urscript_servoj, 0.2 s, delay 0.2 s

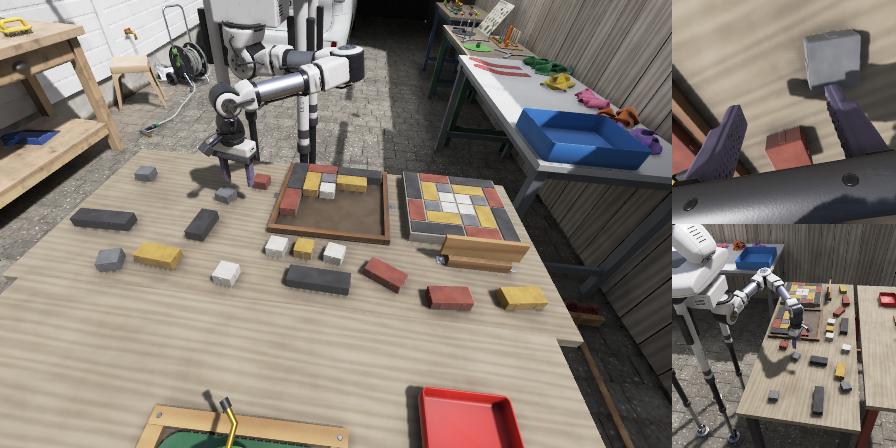R joints -73 98 92 129 85 83 -42, 608 54 880, 0 -1 -100, -23 -97 1, 64. Torso joints 614. Base. Camera 1328 365 1405, -74 -2 -68, -9 99 6
servoj([-1.2756, 1.7127, 1.6106, 2.2560, 1.4800, 1.4455, -0.7414])
rq_move(107)
set_torso([0.614])
set_base([0.000, 0.000, 0.0000])

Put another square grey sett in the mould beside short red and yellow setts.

servoj([-1.1532, 1.7093, 1.6229, 2.2778, 1.4915, 1.4322, -0.8137])
